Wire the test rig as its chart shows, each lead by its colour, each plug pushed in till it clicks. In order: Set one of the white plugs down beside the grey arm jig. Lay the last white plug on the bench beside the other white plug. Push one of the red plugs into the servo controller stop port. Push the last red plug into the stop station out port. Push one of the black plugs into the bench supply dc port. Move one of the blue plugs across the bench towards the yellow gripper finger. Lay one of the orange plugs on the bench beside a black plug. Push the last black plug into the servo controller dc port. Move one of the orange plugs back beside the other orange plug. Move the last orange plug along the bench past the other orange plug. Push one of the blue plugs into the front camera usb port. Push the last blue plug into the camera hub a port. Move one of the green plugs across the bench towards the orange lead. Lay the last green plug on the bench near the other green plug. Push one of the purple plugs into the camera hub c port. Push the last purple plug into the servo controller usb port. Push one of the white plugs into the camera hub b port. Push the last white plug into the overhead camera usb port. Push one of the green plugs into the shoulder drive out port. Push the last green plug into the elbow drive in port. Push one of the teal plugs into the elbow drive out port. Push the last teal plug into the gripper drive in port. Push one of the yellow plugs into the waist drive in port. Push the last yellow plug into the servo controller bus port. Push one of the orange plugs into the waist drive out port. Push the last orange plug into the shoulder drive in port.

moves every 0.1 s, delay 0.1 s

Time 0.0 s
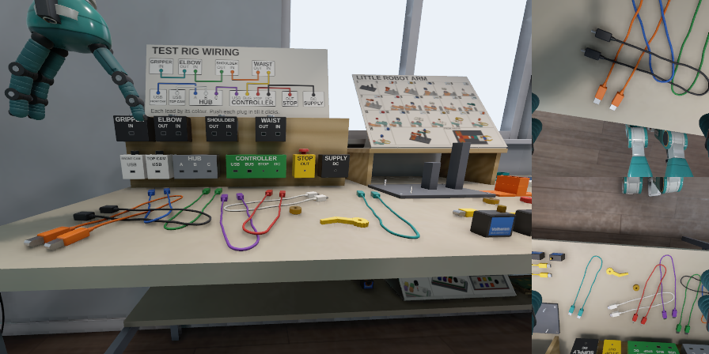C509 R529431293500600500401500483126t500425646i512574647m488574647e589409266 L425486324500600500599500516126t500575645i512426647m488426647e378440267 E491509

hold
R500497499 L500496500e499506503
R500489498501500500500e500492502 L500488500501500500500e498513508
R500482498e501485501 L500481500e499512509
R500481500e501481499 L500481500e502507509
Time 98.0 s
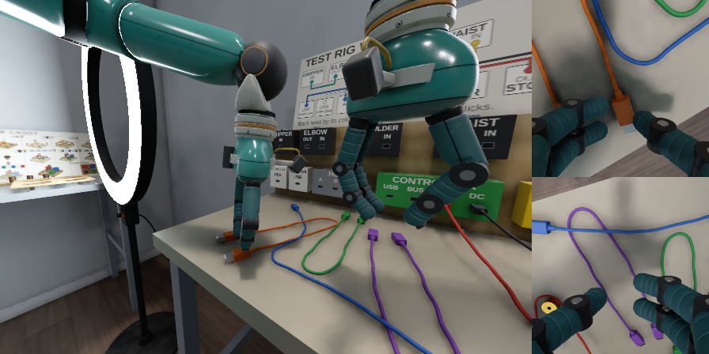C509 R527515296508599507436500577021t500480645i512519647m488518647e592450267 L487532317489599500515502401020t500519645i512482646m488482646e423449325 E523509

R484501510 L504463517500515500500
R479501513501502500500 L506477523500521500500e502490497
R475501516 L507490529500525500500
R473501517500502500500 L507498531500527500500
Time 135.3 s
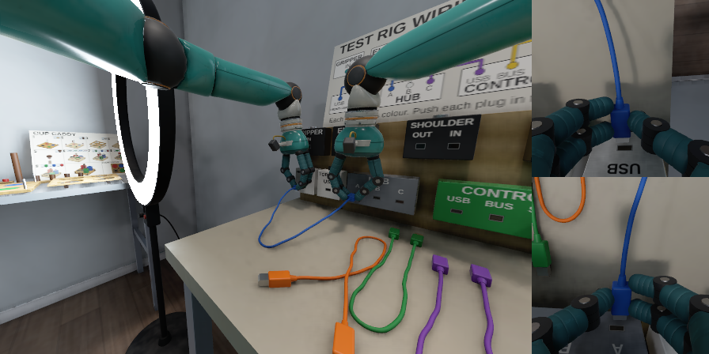C509 R544525349503599512419496558010t500487644i512515646m488513646e578459277 L517526376513599501440507580010t500514645i512486646m488488646e451465329 E523509

R501499502499502498500
R501499502499502497500
R502500502499503497500
R502500503 L501500502
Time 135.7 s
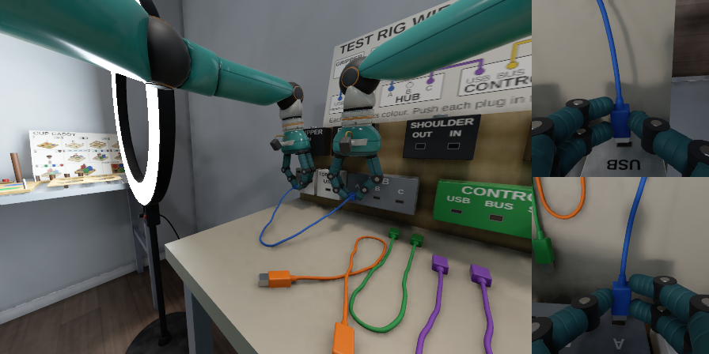C509 R544525350507599511421499561010t500487644i512515646m488513646e575459278 L518526376512599501439507579010t500514645i512486646m488488646e452465329 E523509

R503500504 L503500503
R504500503 L504500503
R504500503 L504499504
R504500504 L504499504
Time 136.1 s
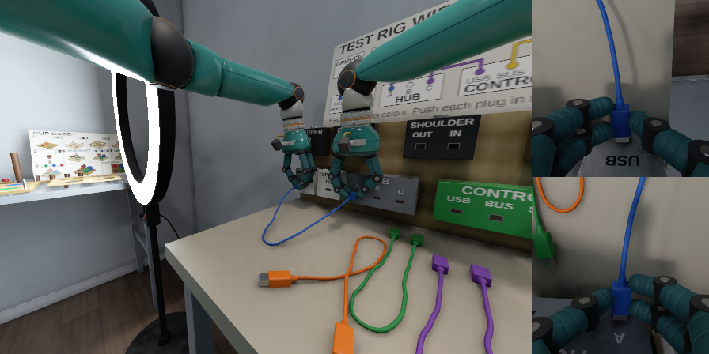C509 R546525351509599510422501562010t500487644i512515646m488513646e573460279 L519526377512599501439507579010t500514645i512486646m488488646e454465328 E523509

R505500505t500519490i500483492m500485493 L505499505t500478489i500518492m500516493
R506500506t500522489i500480491m500483492 L506500505t500476487i500520490m500519491
R507500507t500524487i500478490m500481491 L507500506t500473485i500522489m500521490
R508500507 L507500507t500474485
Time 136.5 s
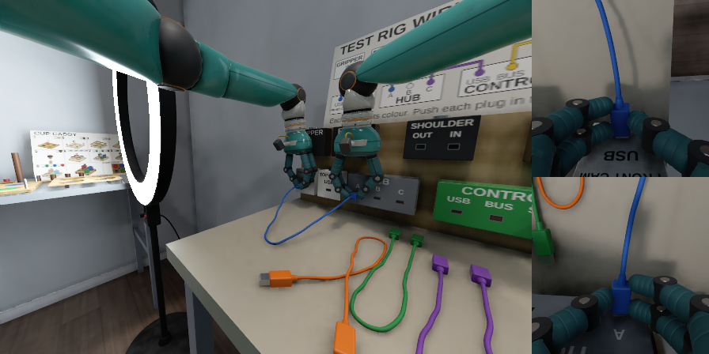C509 R547525352509599509422501562010t500487644i512515645m488513646e572461280 L520526378512599500439507579010t500514645i512486646m488488646e458466328 E523509

R509500508 L508500508
R510500510 L509500508
R512500511t500525486i500480492m500481491 L509499508
R502502501501500500500 L501502502499500501500i500522490m500522489
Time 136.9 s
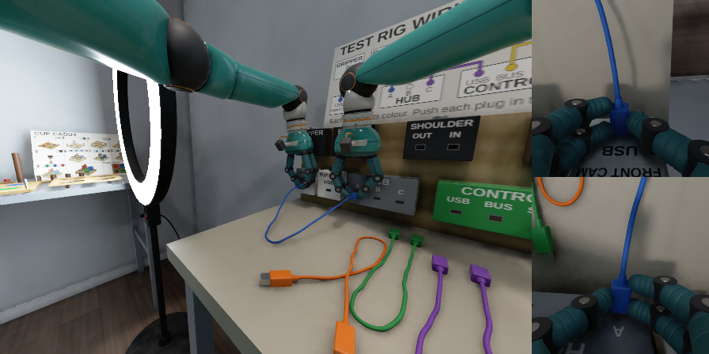C509 R547525353508599509422501562010t500487644i512515645m488512646e571461280 L521526380511599500439507579009t500513644i512486646m488488646e461467327 E523509

R501502500
R500501500500500500500
hold
R501500501 L503501502500500500500
